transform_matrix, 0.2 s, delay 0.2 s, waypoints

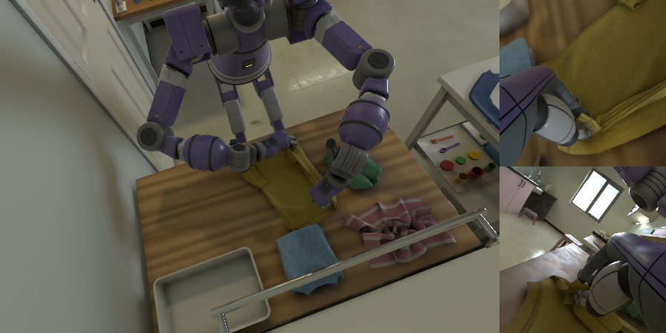R 369 22 35, -11 49 -86, -19 84 51, 0, tips 16 45 121, 22 59 125, 4 57 124, -13 54 122. L 593 67 32, -8 34 -94, -21 91 35, 0, tips 13 -44 124, 22 -52 126, 2 -49 126, -12 -43 119. Base. Camera 888 -188 872, -50 6 -86, 31 94 -11
right matrix: -0.976 -0.190 -0.108 0.369 -0.219 0.842 0.494 0.022 -0.002 0.505 -0.863 0.035; gripper: 0.000; thumb: 0.016 0.045 0.121; index: 0.022 0.059 0.125; middle: 0.004 0.057 0.124; ring: -0.013 0.054 0.122
left matrix: -0.973 -0.215 -0.083 0.593 -0.230 0.913 0.338 0.067 0.003 0.348 -0.938 0.032; gripper: 0.000; thumb: 0.013 -0.044 0.124; index: 0.022 -0.052 0.126; middle: 0.002 -0.049 0.126; ring: -0.012 -0.043 0.119
base: 0.000 0.000 0.000

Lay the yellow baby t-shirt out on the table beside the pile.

right matrix: -0.976 -0.186 -0.111 0.373 -0.217 0.831 0.512 0.011 -0.003 0.524 -0.852 0.033; thumb: 0.018 0.064 0.112; index: 0.021 0.045 0.119; middle: 0.005 0.051 0.121
left matrix: -0.973 -0.215 -0.083 0.596 -0.230 0.906 0.356 0.066 -0.001 0.366 -0.931 0.030; thumb: 0.020 -0.076 0.106; index: 0.018 -0.029 0.115; middle: 0.005 -0.038 0.120
